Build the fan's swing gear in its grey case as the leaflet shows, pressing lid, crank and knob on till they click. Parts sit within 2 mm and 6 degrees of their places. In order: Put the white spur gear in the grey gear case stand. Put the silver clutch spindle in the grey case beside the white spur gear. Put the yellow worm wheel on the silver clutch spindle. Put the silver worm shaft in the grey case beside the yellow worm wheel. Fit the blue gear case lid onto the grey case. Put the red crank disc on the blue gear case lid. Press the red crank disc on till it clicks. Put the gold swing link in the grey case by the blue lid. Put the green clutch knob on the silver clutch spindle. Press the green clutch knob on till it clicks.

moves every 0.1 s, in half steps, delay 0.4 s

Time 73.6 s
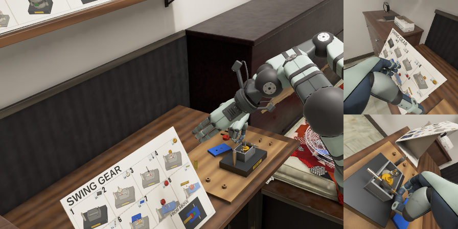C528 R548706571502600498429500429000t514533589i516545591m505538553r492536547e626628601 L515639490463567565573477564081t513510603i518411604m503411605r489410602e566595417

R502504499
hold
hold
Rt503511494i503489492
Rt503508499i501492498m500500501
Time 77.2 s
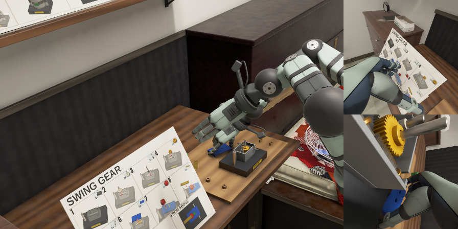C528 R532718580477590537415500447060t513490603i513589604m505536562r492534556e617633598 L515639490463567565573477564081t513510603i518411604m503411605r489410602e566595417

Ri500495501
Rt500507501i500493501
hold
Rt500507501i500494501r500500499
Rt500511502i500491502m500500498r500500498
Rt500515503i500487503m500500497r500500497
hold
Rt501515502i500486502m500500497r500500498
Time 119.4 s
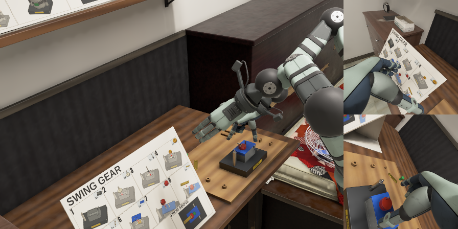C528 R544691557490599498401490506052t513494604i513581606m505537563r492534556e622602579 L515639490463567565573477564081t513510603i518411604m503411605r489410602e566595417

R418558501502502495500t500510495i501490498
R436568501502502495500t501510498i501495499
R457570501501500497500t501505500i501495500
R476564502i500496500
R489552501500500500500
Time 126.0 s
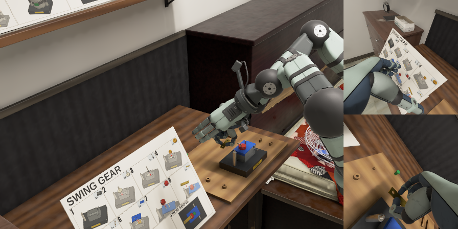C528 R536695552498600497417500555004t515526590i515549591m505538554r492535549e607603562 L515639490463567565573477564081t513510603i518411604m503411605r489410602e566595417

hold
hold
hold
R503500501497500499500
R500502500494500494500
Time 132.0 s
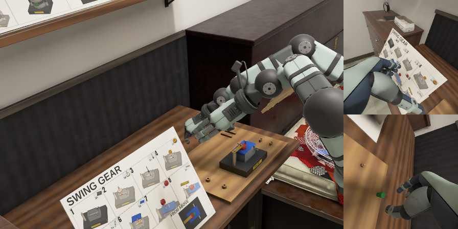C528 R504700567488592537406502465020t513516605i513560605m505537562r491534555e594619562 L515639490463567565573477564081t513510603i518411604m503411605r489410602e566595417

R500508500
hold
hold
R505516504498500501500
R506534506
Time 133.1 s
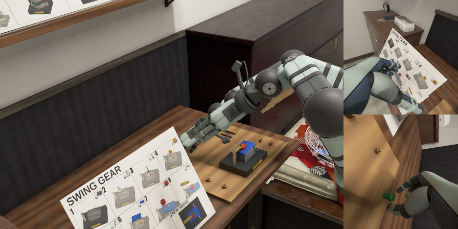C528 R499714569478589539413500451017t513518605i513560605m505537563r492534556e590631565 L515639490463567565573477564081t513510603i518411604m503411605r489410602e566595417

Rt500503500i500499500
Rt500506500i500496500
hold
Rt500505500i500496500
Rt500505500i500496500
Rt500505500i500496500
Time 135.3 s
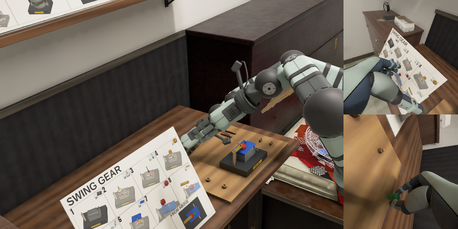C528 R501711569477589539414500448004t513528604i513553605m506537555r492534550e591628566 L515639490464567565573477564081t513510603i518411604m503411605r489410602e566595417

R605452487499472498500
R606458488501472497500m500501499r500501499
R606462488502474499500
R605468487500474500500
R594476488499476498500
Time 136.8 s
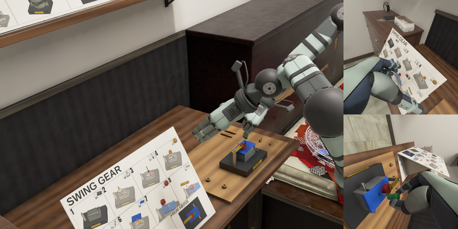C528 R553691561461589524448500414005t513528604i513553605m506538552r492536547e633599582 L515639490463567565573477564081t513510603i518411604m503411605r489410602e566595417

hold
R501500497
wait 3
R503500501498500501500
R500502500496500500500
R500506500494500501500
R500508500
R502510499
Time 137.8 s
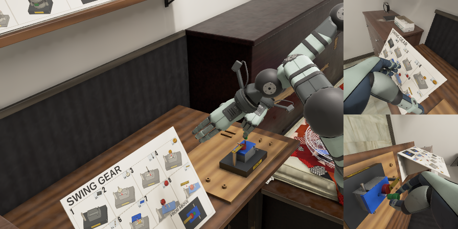C528 R553691561461589523448500414005t513528604i513553605m506538552r492536547e633599582 L515639490463567565573477564081t513510603i518411604m503411605r489410602e566595417

R502510499498500501500
R503510498
R503508501
R502506499
hold
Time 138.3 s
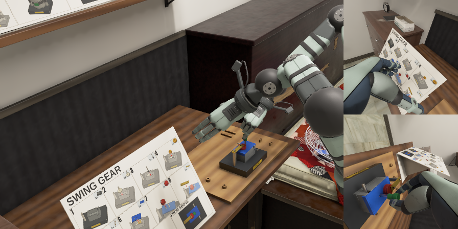C528 R552693561461590521448497414005t513528604i513553605m506538552r492536547e632601584 L515639490463567565573477564081t513510603i518411604m503411605r489410602e566595417

R502500499
hold
hold
Rt500505499i501495499
Rt501500500i500499500
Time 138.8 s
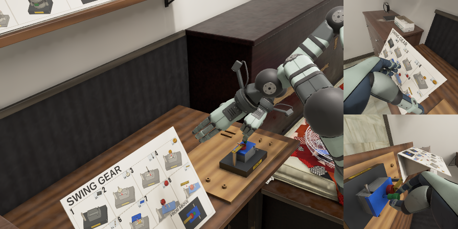C528 R552695561461590520448497414005t513528604i513553605m506538552r492536547e631602585 L515639490463567565573477564081t513510603i518411604m503411605r489410602e566595417

R502498499t500499500i500501500
hold
Rt500499500i500501500
Rt500499500i500501500
Rt500494500i500505500
Rm500500502r500499504
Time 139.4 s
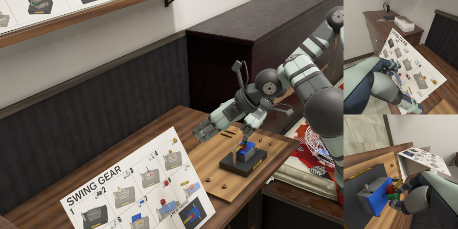C528 R552695561461590520448497415007t513526605i513554606m506538552r492536547e631602585 L515639490463567565573477564081t513510603i518411604m503411605r489410602e566595417

Ri500503500m500499505r500498505
Rr500498507
Ri500499500m500500505
Rm500500505r500500503
Rm500500502r500500502
Rm500500502
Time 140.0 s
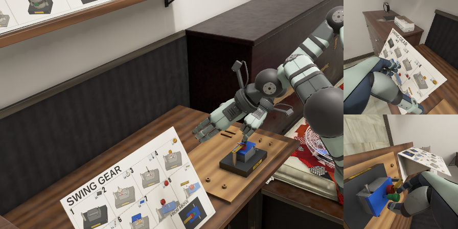C528 R552695561461590520448497414015t512521605i513559606m506537555r492534551e631602585 L515639490463567565573477564081t513510603i518411604m503411605r489410602e566595417

R503494501496498497500m499500502
R501488502493498495500
R499484503485498490500
R499486503476496486500m500500501
R500488504467494482500
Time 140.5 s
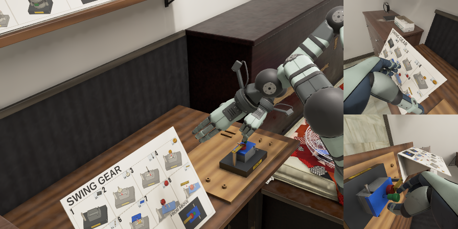C528 R552695561461590520448497414014t512520605i513558606m506537560r492534555e631602585 L515639490463567565573477564081t513510603i518411604m503411605r489410602e566595417

R498488505462494478500
R499488507462494478500
R499490507462494478500
R498492505466494480500
R500496504471496484500
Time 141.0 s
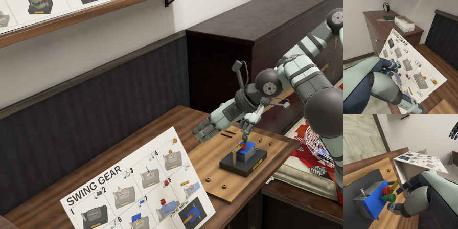C528 R552692561472596500450485415014t512520605i513558606m505537562r492533555e632607590 L515639490463567565573477564081t513510603i518411604m503411605r489410602e566595417

R500500504480498488500
R501500502490498494500
hold
hold
hold
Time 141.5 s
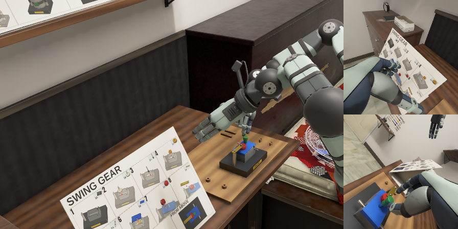C528 R552690562489595469450468419014t512520605i513558606m505537562r492533555e629619597 L515639490463567565573477564081t513510603i518411604m503411605r489410602e566595417

hold
Ri500501500
Rt513505500i500506500m500499504r500500501
Rt533520494i501529497m499508525r500499513
Rt542537481i506551485m498543543r497521540
Rt532549468i508552478m497581527r494564540
Rt505551462m500582502r494583517
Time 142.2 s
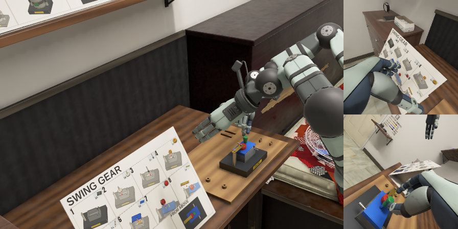C528 R552690562491594467450467420015t513520605i513559606m505536562r492533556e629619598 L515639490463567565573477564081t513510603i518411604m503411605r489410602e566595417

Rt490536472i505514488r496571488
Rt493517485i502503497m501518488r500529487
Rt495504498i499492508m500501498r500507494
Rt498489507i493466521m499465515r501481511
Rt490477511i492439522m500426502r503444510
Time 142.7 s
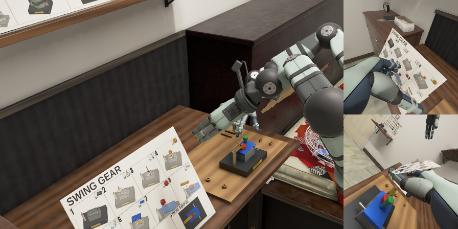C528 R552690562491594467450467420028t557575571i520616586m503615598r486600598e629619598 L515639490463567565573477564081t513510603i518411604m503411605r489410602e566595417

Rt481466508i495434512m502420473r505422483
Rt473463498i499455502m502447458r505437461
Rt479472495r503470461
Rt486482495
Rt494493497i500497499m500499496r500499494
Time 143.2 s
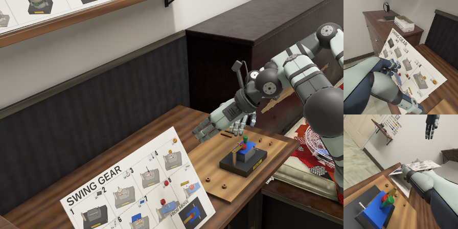C528 R552690562491594467450467420000t543572573i514576607m503571604r488580601e629619598 L515639490463567565573477564081t513510603i518411604m503411605r489410602e566595417

Rr500500496
R504506500t499499499i500497499r500501496
R505512502t499499499i500499500
hold
hold
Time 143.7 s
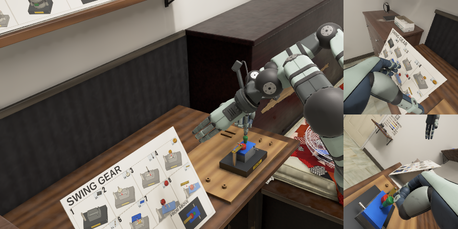C528 R552690562491594467450467420000t519538569i514542605m505537563r492533559e629619598 L515639490463567565573477564081t513510603i518411604m503411605r489410602e566595417

hold
R502500499
R502506499
R502510499
R503514501
R503520501
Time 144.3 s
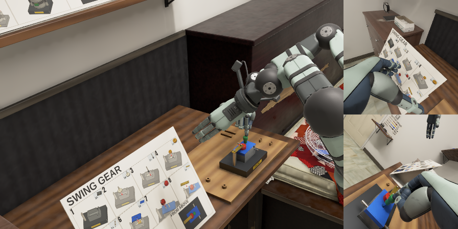C528 R553692563491594467450467420000t518537567i514540605m505536563r492534555e629620598 L515639490463567565573477564081t513510603i518411604m503411605r489410602e566595417

R504526503
R504530503i500498499
R504530503
R504534503
hold
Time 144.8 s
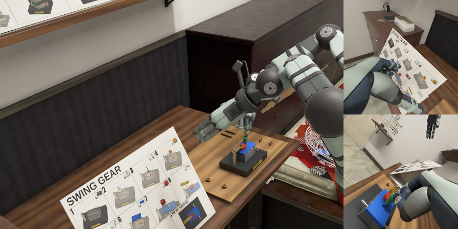C528 R552692563490594467451466420000t518537567i514542605m505536563r492534555e628621598 L516638490463567565573477564081t513510603i518411604m503411605r489410602e566595417

R504536503
hold
Ri501496499
Ri501495499
hold
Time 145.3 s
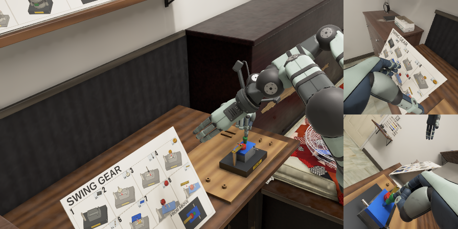C528 R553692563489593466451465420000t518537567i514543605m505536563r492534555e628622599 L516639490463567565573477564081t513510603i518411604m503411605r489410602e566595417

R503530501i501494498
R503506501501500497500i501493498
R504476500503502501500
R513444502509508504500i501494498
R528420505517516506500i500499499
R542418509525526507500i500501500
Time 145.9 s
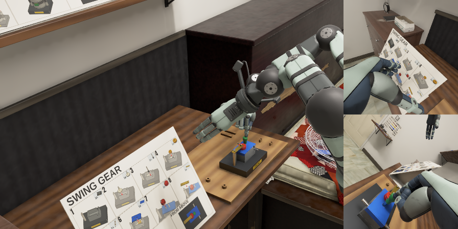C528 R553692563489593466451465420000t518537567i515541605m505536563r492534555e628622599 L516639490463567565573477564081t513510603i518411604m503411605r489410602e566595417

R545428514529530507500i499503501
R541438516529530507500i499504502
R535446517526528506500
R528456514523524503500i500502501
R523466508517518502500
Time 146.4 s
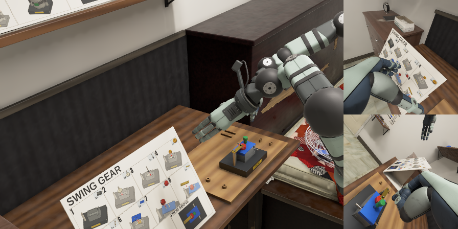C528 R559676566480597484439475424000t518536568i515537603m505536563r492534555e645605592 L516638490463567565573477564081t513510603i518411604m503411605r489410602e566595417

R514480501510510501500
R506492499
hold
hold
hold
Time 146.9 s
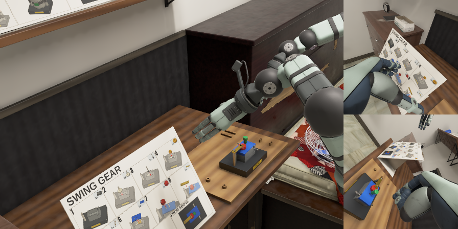C528 R566665569476597506427486434000t518537567i515540605m505536563r492534555e659595582 L515639490463567565573477564081t513510603i518411604m503411605r489410602e566595417

hold
R503500496
hold
hold
hold
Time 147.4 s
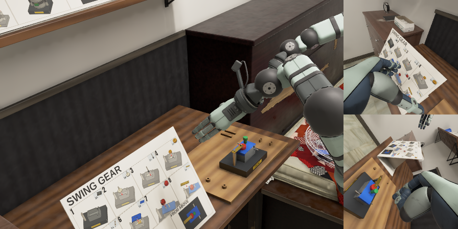C528 R566665570476597506427486434000t518537567i515540605m505536563r492534555e659595582 L515639490463567565573477564081t513510603i518411604m503411605r489410602e566595417

Rt499500502i499503501
Rt499499515i498515503
Rt497484532i497532503
Rt496464534i499542499
Rt496455522i500537496
Rt498468508
Rt499482499
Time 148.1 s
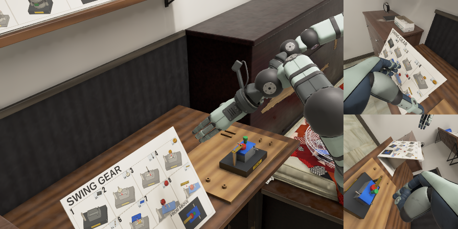C528 R566666569476597506427486434000t517537575i514547606m505536563r492534555e659595582 L515639490463567565573477564081t513510603i518411604m503411605r489410602e566595417

Rt500493498
hold
hold
hold
hold
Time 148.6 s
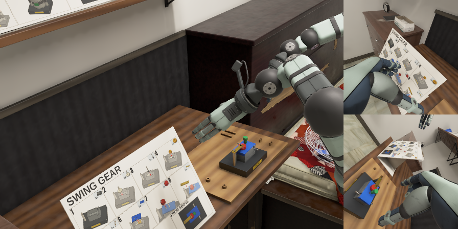C528 R566666569476597506427486434056t513492604i513585605m505536563r492534555e659595582 L515639490463567565573477564081t513510603i518411604m503411605r489410602e566595417

hold
hold
hold
hold
hold
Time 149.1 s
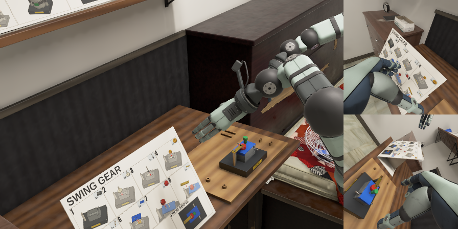C528 R566666569476597506427486434059t513490603i513585605m505536563r492534555e659595582 L515639490463567565573477564081t513510603i518411604m503411605r489410602e566595417

hold
hold
hold
hold
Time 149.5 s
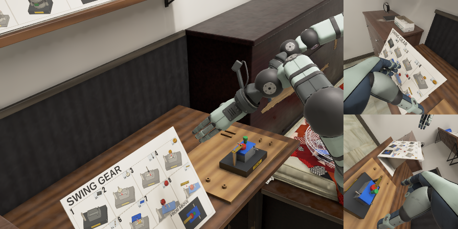C528 R566666569476597506427486434059t513489603i513585605m505536563r492534555e659595582 L515639490463567565573477564081t513510603i518411604m503411605r489410602e566595417

hold
hold
hold
hold
hold
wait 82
done
